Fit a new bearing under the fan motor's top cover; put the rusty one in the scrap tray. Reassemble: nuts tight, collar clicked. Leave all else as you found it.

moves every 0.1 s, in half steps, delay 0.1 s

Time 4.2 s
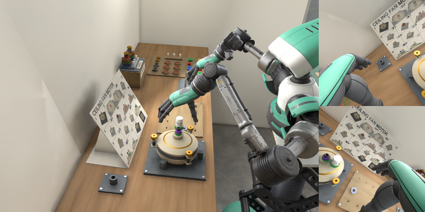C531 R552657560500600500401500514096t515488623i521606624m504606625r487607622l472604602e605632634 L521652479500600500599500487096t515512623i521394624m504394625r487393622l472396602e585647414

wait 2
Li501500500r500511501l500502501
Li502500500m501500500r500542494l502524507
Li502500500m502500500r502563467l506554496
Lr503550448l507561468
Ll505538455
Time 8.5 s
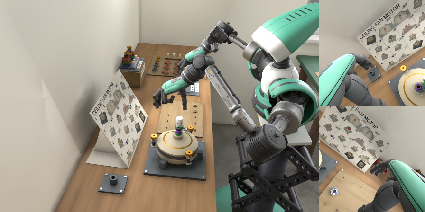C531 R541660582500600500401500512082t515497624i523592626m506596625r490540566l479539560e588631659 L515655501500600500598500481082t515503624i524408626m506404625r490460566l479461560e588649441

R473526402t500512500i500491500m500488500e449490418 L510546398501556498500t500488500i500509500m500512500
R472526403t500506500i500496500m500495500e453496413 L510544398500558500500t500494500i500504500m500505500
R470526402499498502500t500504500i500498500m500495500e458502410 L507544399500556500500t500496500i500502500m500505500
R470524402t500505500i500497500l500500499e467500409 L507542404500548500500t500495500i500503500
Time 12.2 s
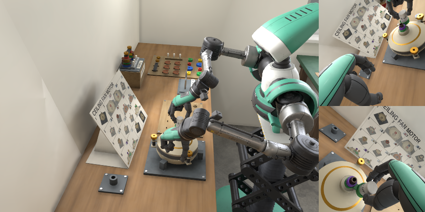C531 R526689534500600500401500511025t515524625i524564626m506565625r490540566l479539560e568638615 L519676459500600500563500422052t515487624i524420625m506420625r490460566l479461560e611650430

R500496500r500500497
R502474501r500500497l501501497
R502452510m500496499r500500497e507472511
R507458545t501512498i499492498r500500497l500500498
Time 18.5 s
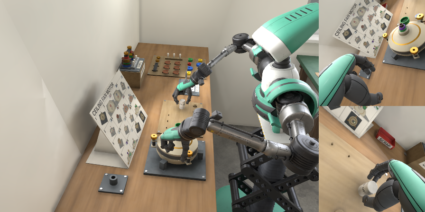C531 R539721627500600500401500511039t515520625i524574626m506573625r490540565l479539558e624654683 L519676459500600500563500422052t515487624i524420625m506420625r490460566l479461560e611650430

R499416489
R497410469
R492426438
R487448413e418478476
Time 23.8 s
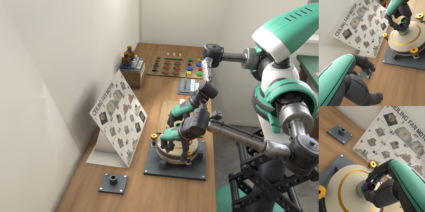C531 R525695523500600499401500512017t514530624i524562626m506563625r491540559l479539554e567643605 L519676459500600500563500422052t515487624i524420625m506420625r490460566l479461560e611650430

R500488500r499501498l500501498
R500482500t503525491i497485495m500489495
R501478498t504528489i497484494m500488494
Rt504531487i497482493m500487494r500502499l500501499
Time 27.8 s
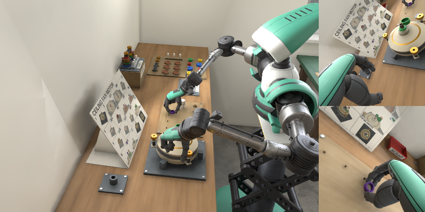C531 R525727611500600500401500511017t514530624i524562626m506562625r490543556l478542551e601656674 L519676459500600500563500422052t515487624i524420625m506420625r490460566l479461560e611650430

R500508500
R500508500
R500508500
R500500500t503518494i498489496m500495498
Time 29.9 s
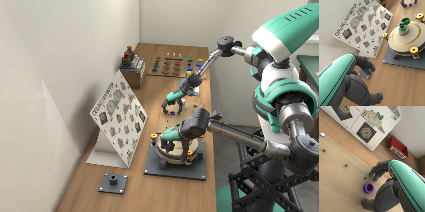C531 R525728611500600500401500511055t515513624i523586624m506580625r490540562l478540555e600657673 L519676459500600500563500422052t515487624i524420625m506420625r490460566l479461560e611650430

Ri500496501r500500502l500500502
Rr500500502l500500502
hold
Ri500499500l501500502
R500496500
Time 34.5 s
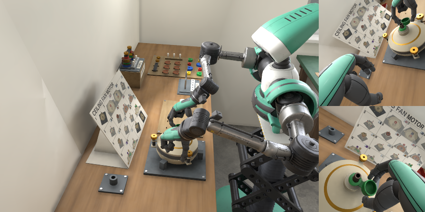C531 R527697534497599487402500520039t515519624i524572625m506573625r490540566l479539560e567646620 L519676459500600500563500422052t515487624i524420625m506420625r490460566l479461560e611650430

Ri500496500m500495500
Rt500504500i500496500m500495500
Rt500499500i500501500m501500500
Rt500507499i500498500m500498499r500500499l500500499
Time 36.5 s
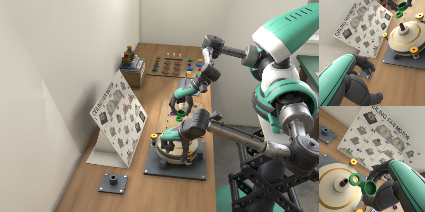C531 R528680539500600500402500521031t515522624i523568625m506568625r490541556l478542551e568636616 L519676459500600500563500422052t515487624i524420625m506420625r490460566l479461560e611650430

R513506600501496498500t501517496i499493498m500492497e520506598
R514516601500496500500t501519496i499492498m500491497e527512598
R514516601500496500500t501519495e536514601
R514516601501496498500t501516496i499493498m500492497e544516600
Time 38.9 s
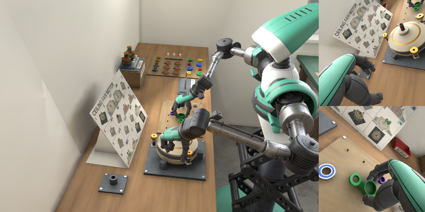C531 R536726601500600500401500511031t515522624i524568625m506569626r490543556l478542551e599659672 L519676459500600500563500422052t515487624i524420625m506420625r490460566l479461560e611650430

R500508500
R502508501
R502508501
R500506500
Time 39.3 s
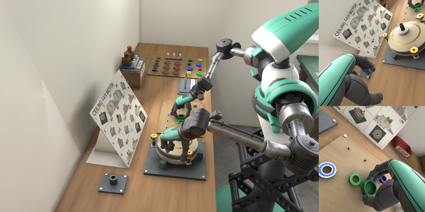C531 R536728601500600500401500511031t515522624i524568625m506569626r490543556l478542551e599660672 L519676459500600500563500422052t515487624i524420625m506420625r490460566l479461560e611650430

R500498500t501515497i499493498m500492497
Rt501516496m500491497
hold
R500500500
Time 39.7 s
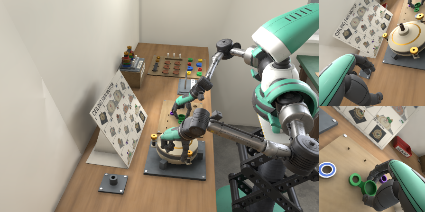C531 R536728601500600500401500511031t515522624i524568625m506569625r490543556l478542551e599660672 L519676459500600500563500422052t515487624i524420625m506420625r490460566l479461560e611650430

hold
hold
Rt501513498i499494499m500493498 Lt500497500i500502500m500502500
Rt500505499i500498499m500497499 Lt500494500i500505500m500505500
Rt500499500i500501500m500501500 Li500505500
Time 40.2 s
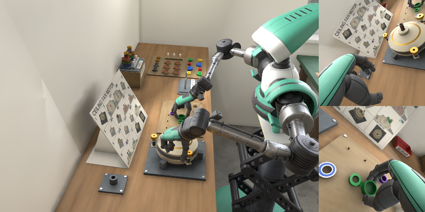C531 R536728601500600500401500511032t515522624i524568625m506569625r490543556l478542551e599660672 L519676459500600500563500422049t515486624i524421625m506421625r490460566l479461560e611650430

Rt500499500 Lt500495500i500505500m500504500
Rt500499500i500502500m500502500 Lt500496500
Rt500498500i500502500m500502500 Lt501480496i499510498m500509498r500500498l500500498
Rt500495500i500506500m500506500r500499501l500500501 Lt500498500i500502500m500501500r500501500l501500500
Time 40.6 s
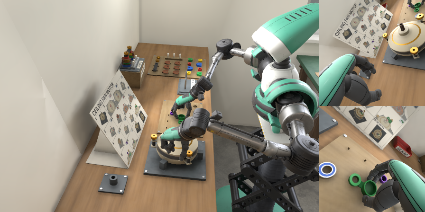C531 R536728601500600500401500511036t515520624i524570625m506571626r490543556l478542551e599660672 L519676459500600500563500422037t516479624i523427625m506426625r490460566l479461560e611650430

Rt500490500i500511500m500511500r500498504l500498504 Lt499504501i500498501
Rt500493500i500510500l500499503 Li501495501r500500501l500500501
Rr500499506l500499504
Rr500499505 Lt500502500
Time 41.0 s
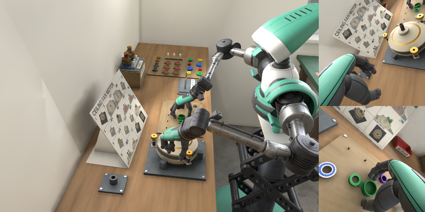C531 R536728601500600500401500511054t515512624i524581625m507581626r490541559l478541554e599660672 L519676459500600500563500422036t515478625i524427626m506427625r490460566l479461560e611650430

Rr500500504
Rr500500502l500500502
Rr500500502
hold
Rl501499503
Rr500500501 L500500503
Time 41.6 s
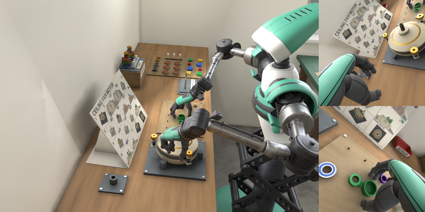C531 R536728601500600500401500511056t515511624i524582625m507582626r490540565l478540557e599660672 L519676459500600500563500422038t515480625i524427626m506426625r490460566l478461560e611650430

R500492500 L495506519
R500482500 L489512541
R499478502 L483518564500508500500
R502476501 L478524579500518500500
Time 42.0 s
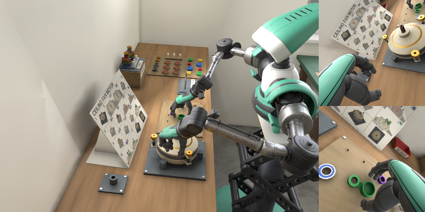C531 R536726601500600500401500511056t515511624i524582625m507582626r490540566l479539560e599660672 L518678465500600500562500422038t515480625i524427626m506426625r490460566l478461560e609651431

R502464501 L475526586500534500500
R500448500500498500500 L475528589500548500500
R499428502 L475528589500558500500
R501414508e512464510 L474528590500564500500
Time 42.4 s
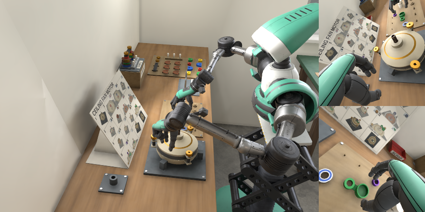C531 R536717601500600500401500511056t515511624i524582625m507582626r490540566l479539560e600657673 L512684484500600500537500407038t515480625i524427626m506426625r490460566l478461560e596656436

R508418531e533464520 L475526592502568501500e409518568
R513430556 L475526592502570501500
R515444573 L477524590499568502500
R517456577 L477526590499564502500
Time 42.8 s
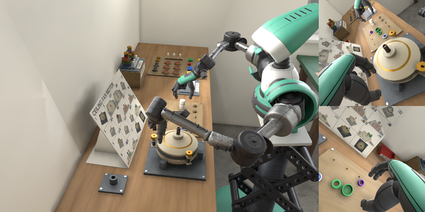C531 R538700609500600500401500510056t515511624i524582625m507582626r490540566l479539560e608650678 L506690503500600500487500401038t515480625i524427626m506426625r490460566l478461560e576660450

R516468565 L476526587500556500500
R511476549 L476526582500546500500
R505488528 L483524564499532502500
L488520545499520502500
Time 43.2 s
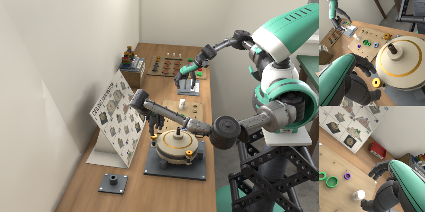C531 R541694622500600499401500510056t515511624i524582625m507582626r490540566l479539560e622649683 L501696522500600500450500413038t515480625i524427626m506426625r490460566l478461560e561661472

L495512522500510500500
L498504506
hold
hold
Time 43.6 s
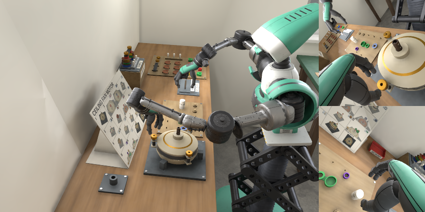C531 R541693622500600500401500510056t515511624i524582625m507582626r490540566l479539560e623649683 L499698526500600500445500417038t515480625i524427626m506426625r490460566l478461560e558661480

hold
hold
L504516493t500498500i500501500
L504532485t501490498i499505499m500503499r500500499l500500499
L503536490t500498500i500502500m500501501r499500500l501500500
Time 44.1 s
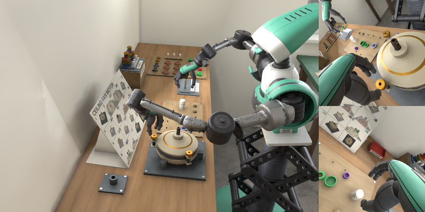C531 R541694622500600500401500510056t515511624i524582625m507582626r490540566l479539560e623649683 L500701525500600500445500417036t515479624i524427626m506426625r490460566l478461560e559662479

L501528496t501493499i500504500m500503500r500500499l501500499
L500516500t500504501i500499501m500501501r500500501l501500500
Li500499500
Li500498500l500500501
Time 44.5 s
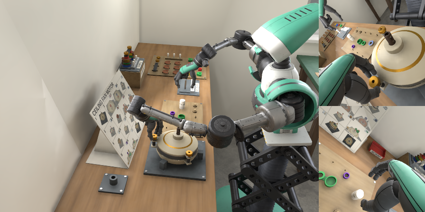C531 R541694622500600500401500510056t515511624i524582625m507582626r490540566l479539560e623649683 L500706524500600500445500417030t515475624i524430626m506429625r490460566l479461559e560665478

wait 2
L500500500r500500499
Lt500494500i500506500m500506500
L500500500502498501500
Lt500494500i500506500m500506500
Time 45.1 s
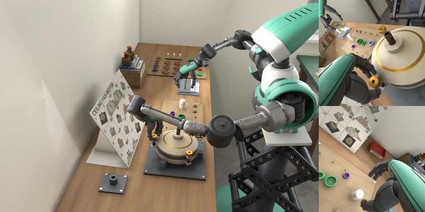C531 R541694622500600500401500510056t515511624i524582625m507582626r490540566l479539560e623649683 L500706524500600500445500417028t515475625i524432626m506432626r490460566l479461560e560665478

L501500498500498500500t500495500i500506500m500506500
L501500498500496500500t500500499i500506500m500501500
L500500500500492500500t500496499i500502499m500503499l500500499e503496490
L501500498500468500500t501488497i499504498m500506497r500499498l500500498e515502463
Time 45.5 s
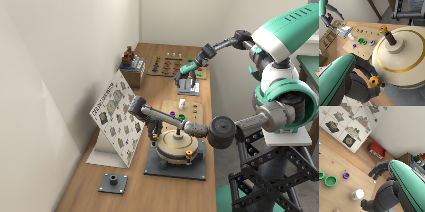C531 R541694622500600500401500510056t515511624i524582625m507582626r490540566l479539560e623649683 L500706524500600500447500415022t515473625i524437626m506435626r490460566l479461560e560665477

L501500498500428500500t502482495i498506497m500508496r500500497l501500497
L503500500500400500500t502486496m500506497r500500497
R501498498 L503498500502390501500t503485496m500507497r500500497l501500497
L504498501502392501500t503484495i499508498m500508497r500500497e558496418
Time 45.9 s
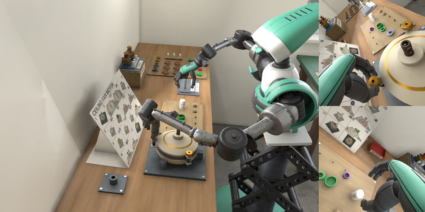C531 R541694622500600500401500510056t515511624i524582625m507582626r490540566l479539560e623649683 L500706524500600499500499400019t514471624i524437625m506436625r490460563l479461557e567667464

L503498503502396501500t504482494i499509497m500510496r500500497l500500498
L503498503502398501500r500500497l500500498
L503498503502398501500l500500498e521500478
L502498504502398501500t505483495r500499497l500499498
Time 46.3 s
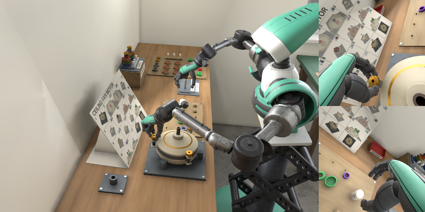C531 R541693622500600500401500510056t515511624i524582625m507582626r490540566l479539560e623649683 L500706524500600499570499428018t514470624i524437625m506436625r490460559l479460554e577666451

L502496504502394501500
L500496503500390500500
L499496504500388500500r499499499l500499499
L499496504499388502500e448508571
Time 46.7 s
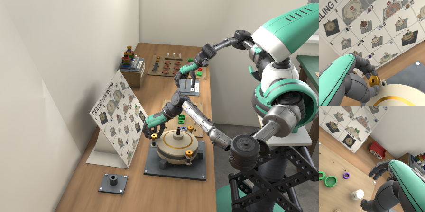C531 R541693622500600500401500510056t515511624i524582625m507582626r490540566l479539560e623649683 L500706524501600500600499499018t515470624i525436625m506436625r490459557l479459552e575668453

L499496504499388502500
L497494503499390502500r500498499l500499499e448504590
L497496503497400500500e455494588
L499498504498408499500e457446573
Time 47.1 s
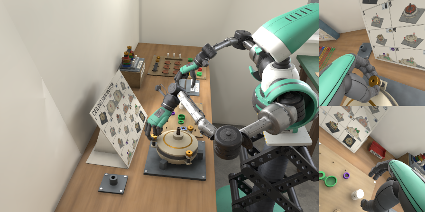C531 R541693622500600500401500510056t515511624i524582625m507582626r490540566l479539560e623649683 L500706524500600501570499572018t515470624i524437625m506436625r490458556l478458551e565670469

L499498504498406499500e458398572
L499498502498396499500e466390581
L498498499498390499500e477412590
L500498500497388500500e488438592
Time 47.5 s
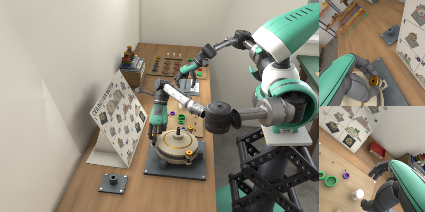C531 R541693622500600500401500510056t515511624i524582625m507582626r490540566l479539560e623649683 L500706524501600501504499600018t515470624i525436625m506436625r490457556l478458551e557653484

L500496500497416500500e495466571
L498496499500462500500
hold
hold
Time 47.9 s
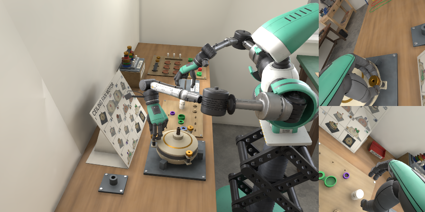C531 R541693622500600500401500510056t515511624i524582625m507582626r490540566l479539560e623649683 L500706524500600500458500591018t515470624i525437625m506436625r490457556l478458551e555645498

L500496500t503484495m500509497
L500496500500510500500t502492498i499504499m500504499e501488496
L501496498500522500500t500501500i499500500m500500499e501482490
L501498498500536500500i500499500m500499500
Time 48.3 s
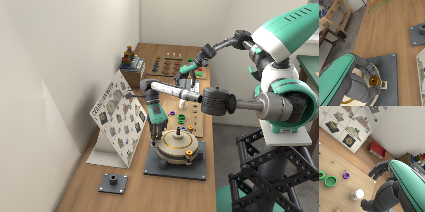C531 R541693622500600500401500510056t515511624i524582625m507582626r490540566l479539560e623649683 L500706524500600500462500593019t516471624i525436625m506436625r490457556l478458551e555644498

L498498499500552500500t499501500i500499500m500498500
L501498498500572500500t499501500i501498500m500498500
L504498498498586499500t499503500i500496500m500497500e516466440
L504500498498592499500t499505500i500495500m500495500r500501502l500500502
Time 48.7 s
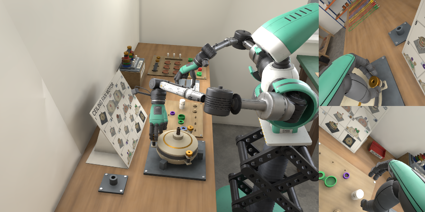C531 R541693622500600500401500510056t515511624i524582625m507582626r490540566l479539560e623649683 L500705524500600500506500600025t516474625i525434625m506433625r490457556l478458551e556640490

L503500500500594500500i499496500r500502506l501502505
L501500498500596500500r500501504l501503506e529480425
L501498498500596500500r500503504l500501503
L501498498501594498500i500499500r500502504l500500502
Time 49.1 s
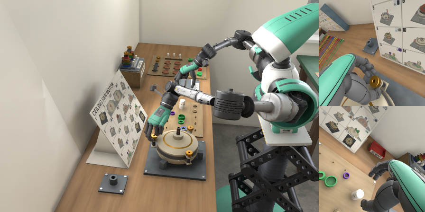C531 R541693622500600500401500510056t515511624i524582625m507582626r490540566l479539560e623649683 L500705524500600499570500571033t515478624i524429625m506429625r490459561l478460556e561635476

L500500500501594498500l500500502e540504424
L500500500500594500500
L500498500500588500500r500499502
L500500500500556500500l501500501
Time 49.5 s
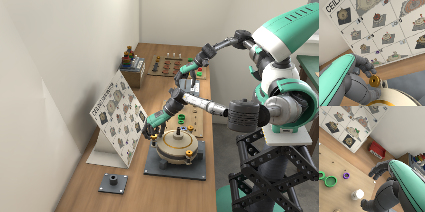C531 R541693622500600500401500510056t515511624i524582625m507582626r490540566l479539560e623649683 L500705524500600499600500509034t515478624i524429625m506429625r490461564l478460558e570635460

hold
hold
Ll500501501
L501500498501502498500
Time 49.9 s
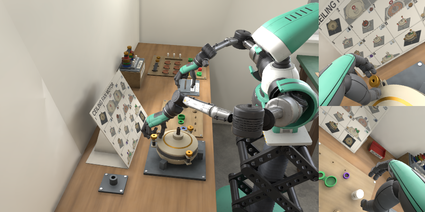C531 R541693622500600500401500510056t515511624i524582625m507582626r490540566l479539560e623649683 L500705524500600499600500493034t515478624i524429625m506429625r490460566l479460559e573637455

L501500498501520498500e506498492
L498500499500540500500
L500500497500558500500
L500500497501570498500
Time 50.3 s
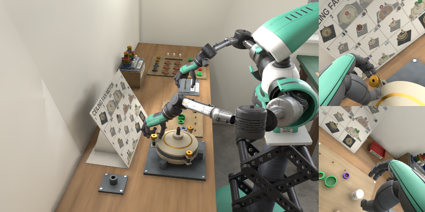C531 R541693622500600500401500510056t515511624i524582625m507582626r490540566l479539560e623649683 L500705524500600499596500472034t515478624i524429625m506429625r490460566l478461560e575637453

L500500497501576498500
L498500499501578498500
L499498502500578500500e490542502
L500498503500582500500e477556515
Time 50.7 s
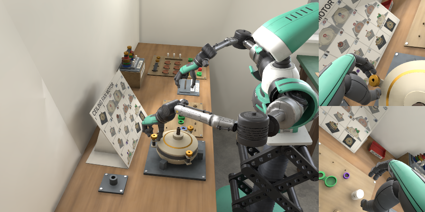C531 R541693622500600500401500510056t515511624i524582625m507582626r490540566l479539560e623649683 L500705523500600500567500426034t515478624i524429625m506429625r490460566l478461560e577641450

L500502500500592500500
L499500502501598498500
L499498502501602498500
L502498501500604500500e446512586
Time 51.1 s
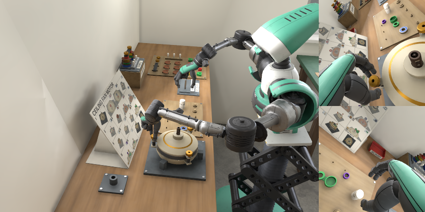C531 R541693622500600500401500510056t515511624i524582625m507582626r490540566l479539560e623650683 L500705524500600500505500400034t515478624i524429625m506429625r490460566l478461560e570651457

L502500501500602500500
L502498501500576500500
L502500501498536499500
hold
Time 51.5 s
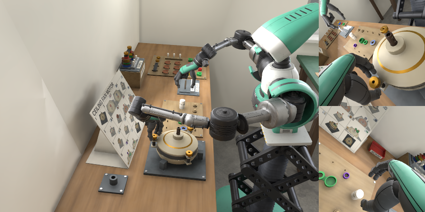C531 R541694622500600500401500510056t515511624i524582625m507582626r490540566l479539560e623649683 L500705524500600501446501416034t515478624i524429625m506429625r490460566l478461560e560653474

hold
Lt500499500m500501500
L500500500t500495500i500504500m500505500
L498500499499498502500
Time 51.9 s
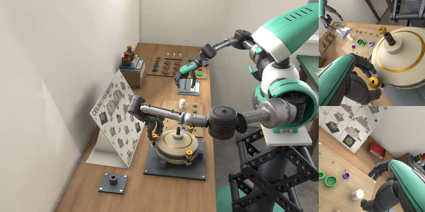C531 R541693622500600500401500510056t515511624i524582625m507582626r490540566l479539560e623649683 L500705524500600500445500417033t515477624i524429625m506429625r490460566l478461560e559653476

Lt500495500i500504500m500505500
L500498500500498500500t499496500i500504500m500505500
L500498500500494500500t499496500i500504500m500505500
L500500500500484500500t500501500i500504500m501500500
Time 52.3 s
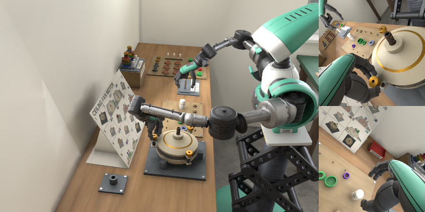C531 R541693622500600500401500510056t515511624i524582625m507582626r490540566l479539560e623649683 L500705524500600500446500416023t515473625i524434625m506435626r490460566l478461560e559653476

L501500498500448500500i500505500e526492441
L501500498499412502500t500497499i499500500m500503499
L503500497500394503500t501489498i499503499m499506498r500500499l500500499
L503500497502390501500t501483496i498506498m499510497r500500497l501500497e558482415
